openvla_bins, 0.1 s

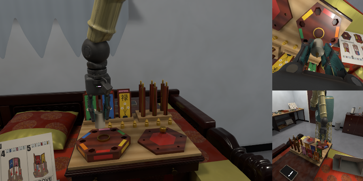R -135 84 633, -4 92 38, -95 9 -31, 35. Base. Camera 599, -1 -97 -25

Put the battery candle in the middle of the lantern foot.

131 131 123 128 128 128 58 128 128 128
